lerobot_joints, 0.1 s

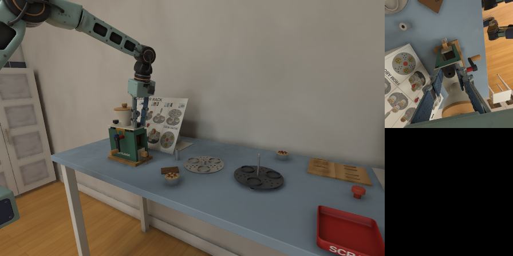R joints 18 30 2 82 15 71 -102, 567 -88 192, 5 25 -97, -99 16 0, 34. Torso joints 349. Base. Camera -81 -690 373, 86 45 -25, 46 -89 -2
{"j1.pos": 18.3, "j2.pos": 29.9, "j3.pos": 2.1, "j4.pos": 81.6, "j5.pos": 14.7, "j6.pos": 70.7, "j7.pos": -102.3, "grip.pos": 25, "t1.pos": 348.9, "forward.pos": 0.0, "left.pos": 0.0, "turn_left.pos": 0.0}

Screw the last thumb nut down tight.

{"j1.pos": 20.1, "j2.pos": 36.1, "j3.pos": 7.5, "j4.pos": 71.6, "j5.pos": 8.3, "j6.pos": 80.7, "j7.pos": -125.3, "grip.pos": 25, "t1.pos": 349.0, "forward.pos": 0.0, "left.pos": -0.2, "turn_left.pos": 0.0}
